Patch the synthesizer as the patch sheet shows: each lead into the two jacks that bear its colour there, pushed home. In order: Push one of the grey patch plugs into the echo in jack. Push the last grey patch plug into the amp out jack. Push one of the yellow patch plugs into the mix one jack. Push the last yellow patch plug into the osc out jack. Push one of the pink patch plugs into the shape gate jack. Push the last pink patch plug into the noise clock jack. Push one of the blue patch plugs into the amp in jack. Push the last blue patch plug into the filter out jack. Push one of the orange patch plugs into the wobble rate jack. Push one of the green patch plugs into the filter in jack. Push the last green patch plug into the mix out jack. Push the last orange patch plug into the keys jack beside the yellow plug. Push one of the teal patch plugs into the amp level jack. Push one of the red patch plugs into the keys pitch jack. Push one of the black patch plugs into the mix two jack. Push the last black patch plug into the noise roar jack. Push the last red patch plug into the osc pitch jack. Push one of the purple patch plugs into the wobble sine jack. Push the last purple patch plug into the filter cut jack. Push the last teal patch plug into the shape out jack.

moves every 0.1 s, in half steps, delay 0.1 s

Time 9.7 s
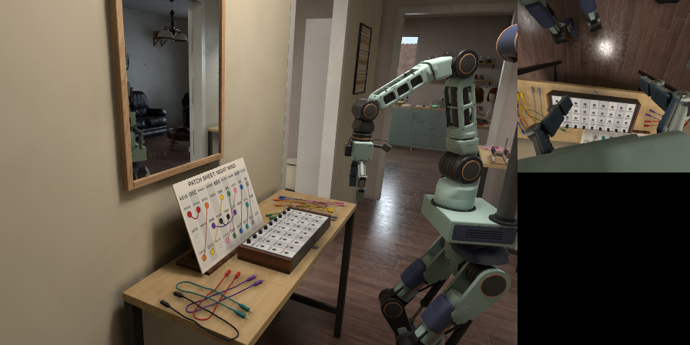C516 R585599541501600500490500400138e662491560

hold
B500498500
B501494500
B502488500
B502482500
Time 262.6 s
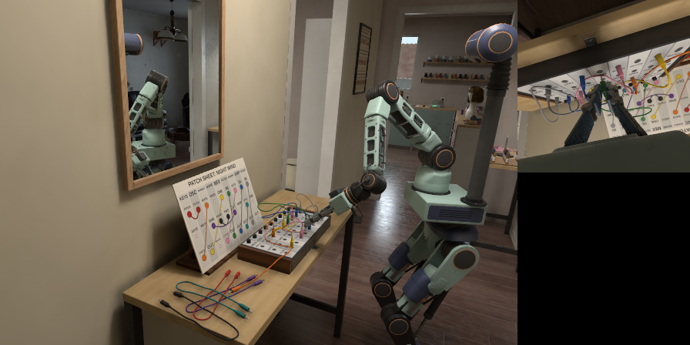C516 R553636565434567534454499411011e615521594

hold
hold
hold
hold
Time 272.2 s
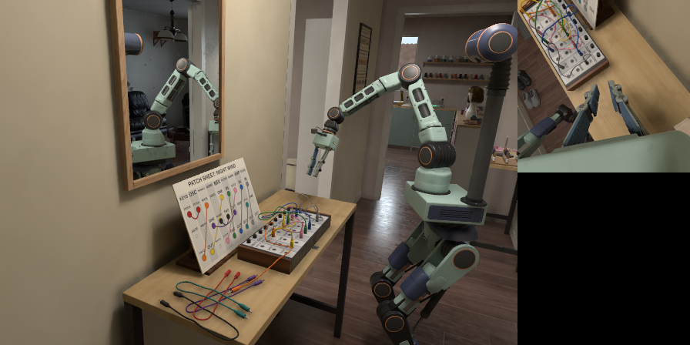C516 R566612649465588469433500575024e663503654

B503511500
B504513500
B505515500
B506516500
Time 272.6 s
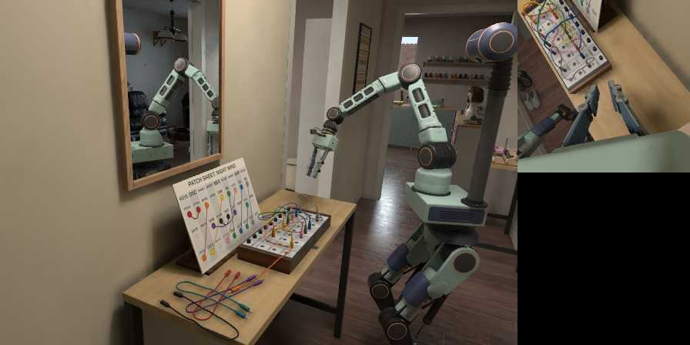C516 R564612644465588469433500574024e660503648

B506518500
B506521500
B507523500
B508524500
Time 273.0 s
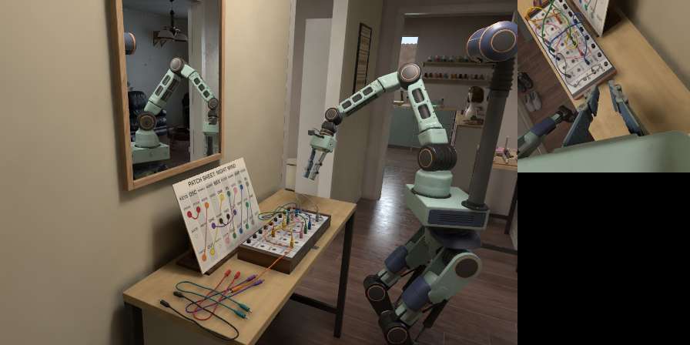C516 R560612636465588469433500574024e657503640

B509526501
B509528501
B510530500
B510532500
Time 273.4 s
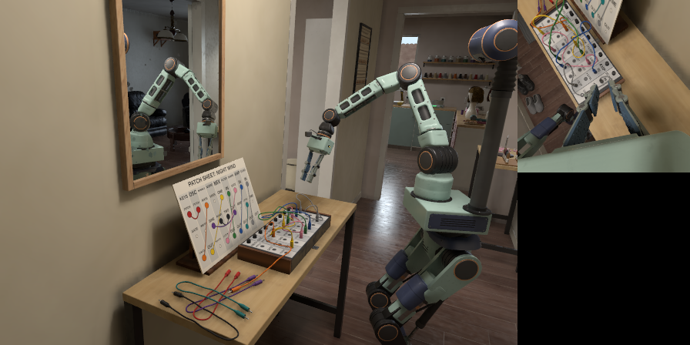C516 R555612625465588469433500574024e651503628

B510533500
B511534500
B512535500
B512536500
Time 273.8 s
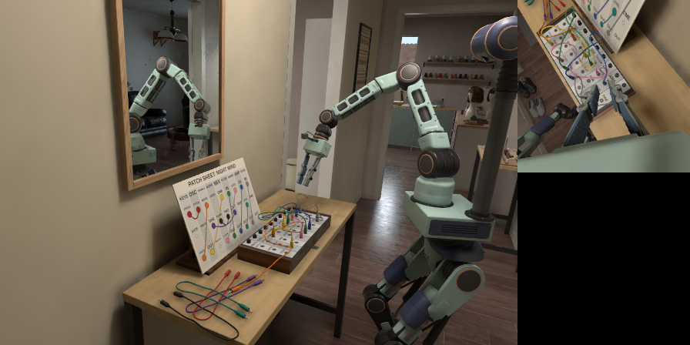C516 R549612611465588469433500574024e645503614

B512537500
B512539500
B512539501
B513540501
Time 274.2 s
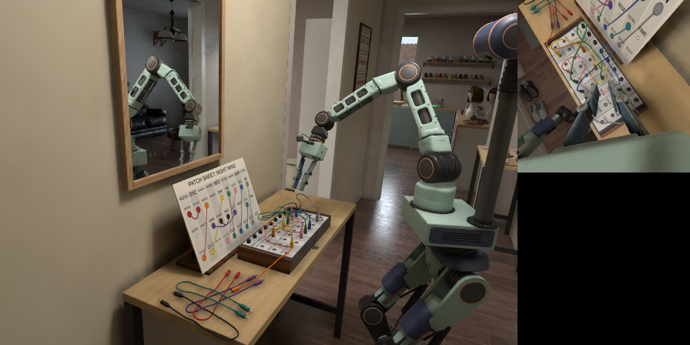C516 R542612595465588469433500574024e638503598

B513540500
B513539500
B513539500
B513540500
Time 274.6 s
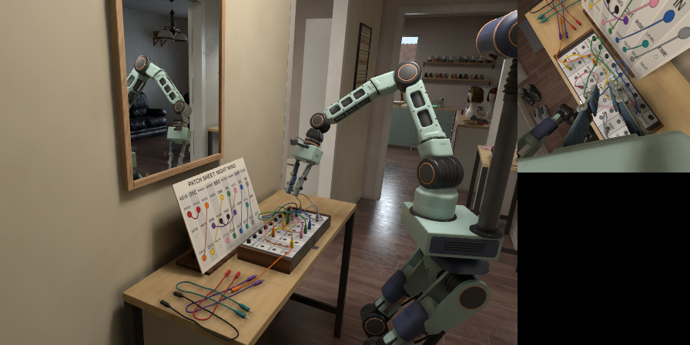C516 R535612578465588469433500574024e631503581

B513541500
B513540501
B513540501
B513539500
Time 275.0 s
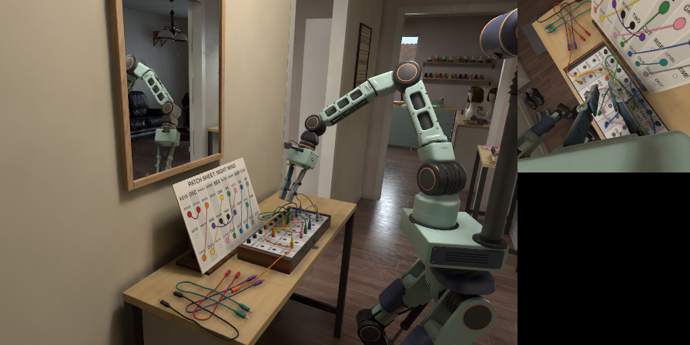C516 R527612561465588469433500574024e624503564

B513539500
B512537500
B512537500
B512537500
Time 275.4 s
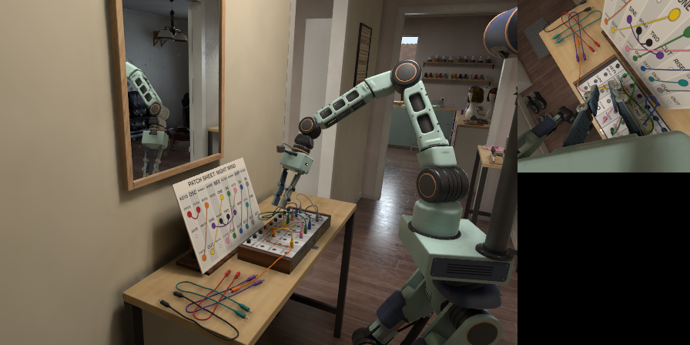C516 R520612545465588469433500574024e617503548

B511535500
B510533500
B510532500
B510531501
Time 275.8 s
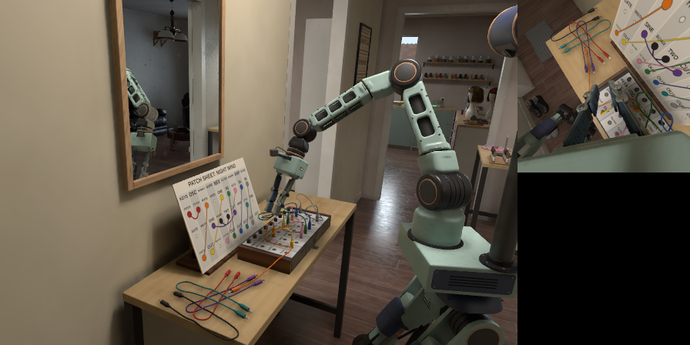C516 R514612530465588469433500574024e610503534

B510529501
B509528500
B508526500
B508524500
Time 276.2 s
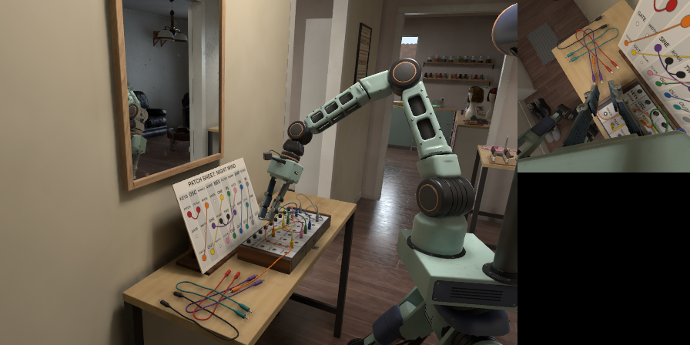C516 R509612518465588469433500574024e605503522

B508522500
B507521500
B506519500
B505517500
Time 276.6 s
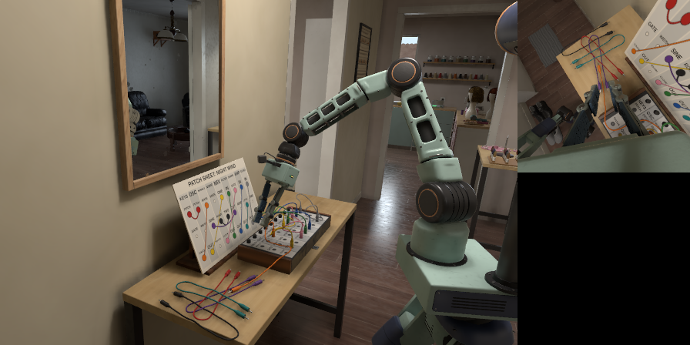C516 R504612508465588469433500574024e601503513

B504514500
B504512500
B503510500
B503508500
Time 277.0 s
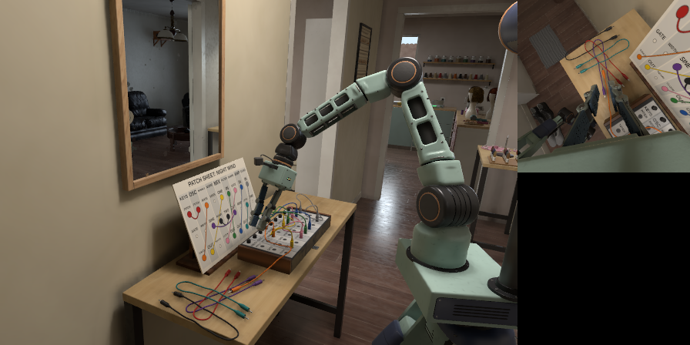C516 R502612503465588469433500574024e599503508

B502505500
B501503500
hold
hold
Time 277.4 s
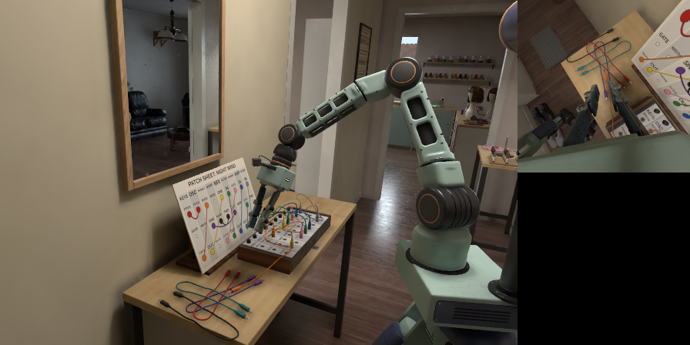C516 R501612501465588469433500574024e598503506

hold
R499512497
R496526494
R495548492
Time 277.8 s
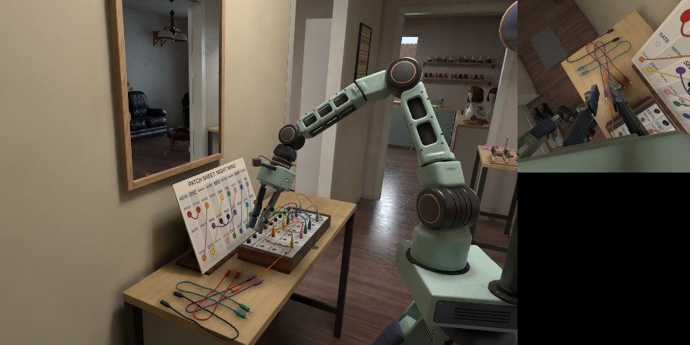C516 R501614500465588469433500574024e597504507

R493564491
R494574489
R494580489
R493576491
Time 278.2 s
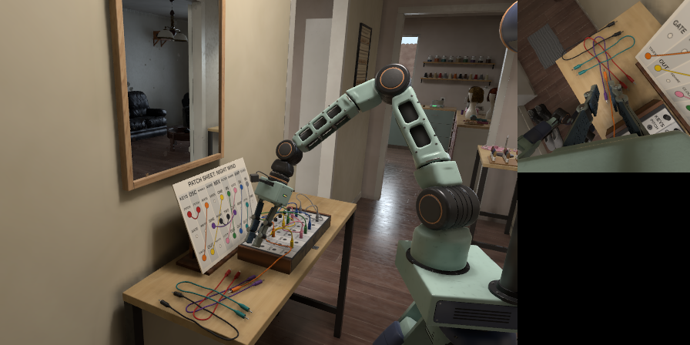C516 R500628498465588468433500574024e590511513

R495568492e470536527
R498550495e479528520
R499530497500502500500e487516512
R501514498e494508504
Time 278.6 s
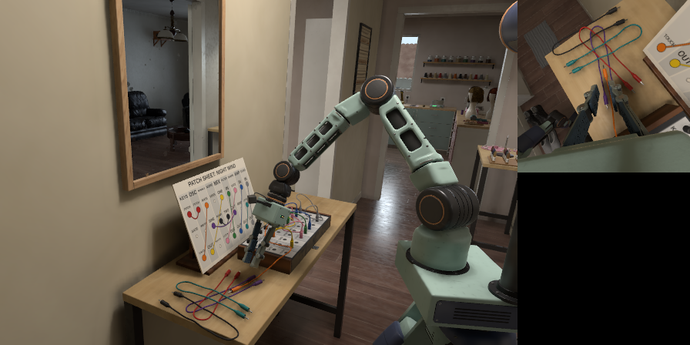C516 R499641497465588468433500574024e585517518

R500504500e498502499
Re501500498
hold
R498502499500500500494
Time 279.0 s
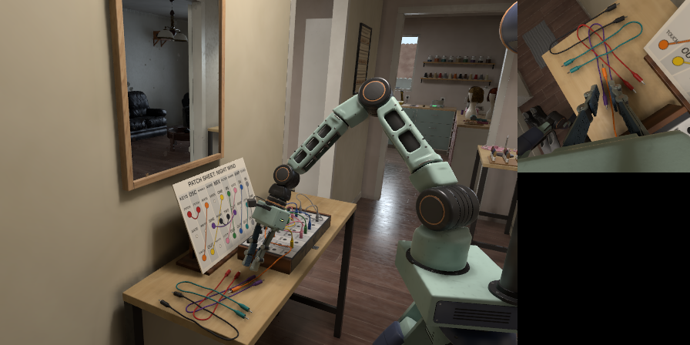C516 R499642497465588468433500575024e585518518

R495508496497498503500
R488514493493496508500
R481524488488494515500
R476530484483492517500
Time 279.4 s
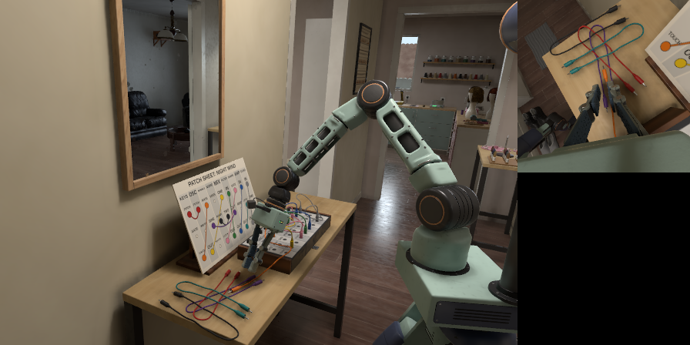C516 R497644496462585465432500573018e586524524

R472532483482492519500
R474532484482494519500
R479526488485494516500
R485518490489496511500
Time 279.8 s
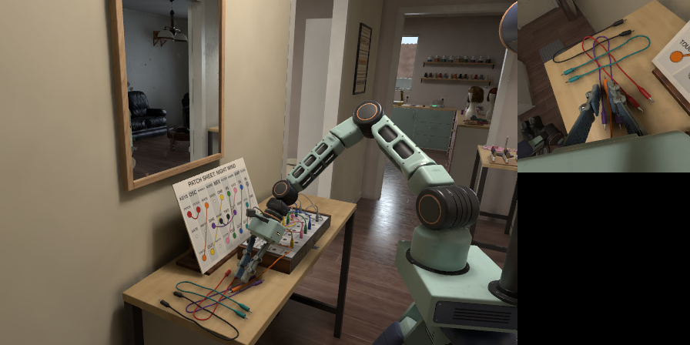C516 R491651492454574451428500569018e589542538

R491508495
R499502497499500502500
hold
R500500500
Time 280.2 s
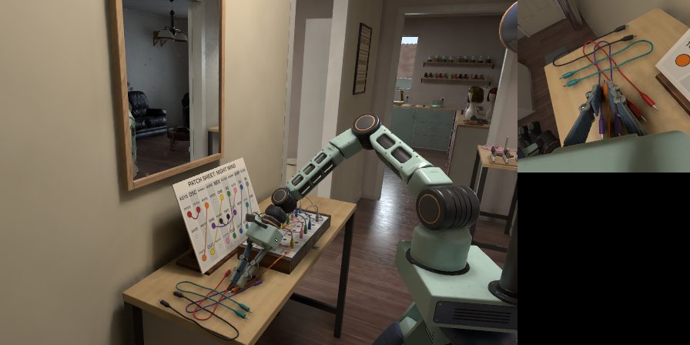C516 R490652491452571449427500568018e589546539

hold
R497502501500504500500
R497506501498510499500
R498514499
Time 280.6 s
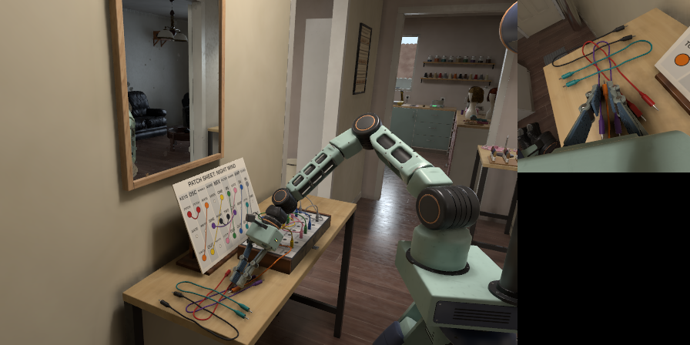C516 R489653491450571450429500571018e589546539

R500520500
R500520500
R500518500
R500514500500500500497
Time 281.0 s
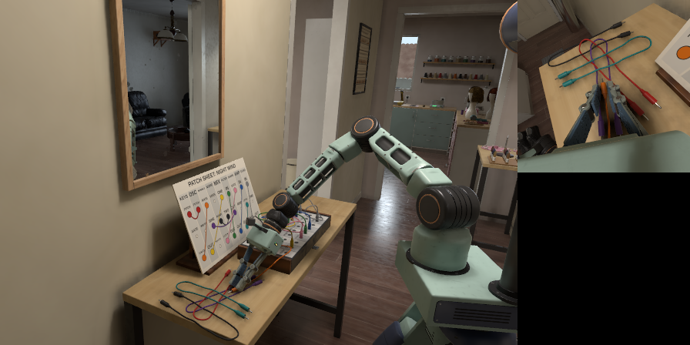C516 R489656491450570450430500571018e589549540

hold
R500512500502500501492
hold
R499512502501502498505
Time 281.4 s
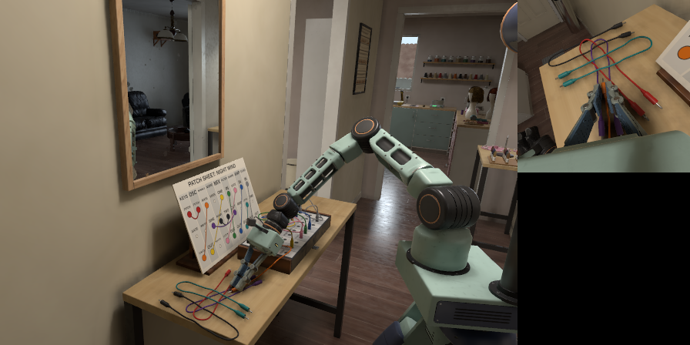C516 R489656491449570450430500571011e589549541

hold
hold
hold
R500508500503500499492
